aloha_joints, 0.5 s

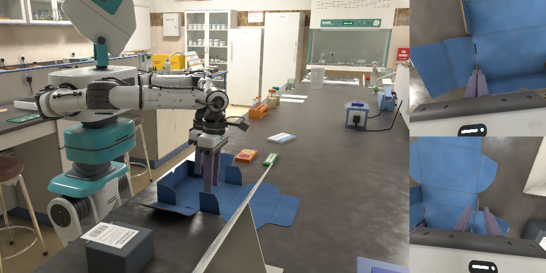R joints 103 22 -107 55 108 -89 31, 592 -202 100, -5 0 -100, -1 -100 0, 37. L joints 94 15 -98 85 99 -85 69, 452 30 36, -9 0 -100, -1 -100 0, 2. Torso joints 386. Base. Camera 938 -1097 544, -36 89 -29, 93 38 0
[1.634, 0.267, -1.709, 1.492, 1.730, -1.484, 1.202, 0.02, 1.791, 0.386, -1.868, 0.966, 1.884, -1.560, 0.548, 0.29, 0.386, 0.000, 0.000, 0.000]

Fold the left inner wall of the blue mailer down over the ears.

[1.626, 0.258, -1.708, 1.465, 1.740, -1.490, 1.183, 0.00, 1.786, 0.386, -1.863, 0.964, 1.861, -1.527, 0.542, 0.29, 0.386, 0.000, 0.000, 0.000]
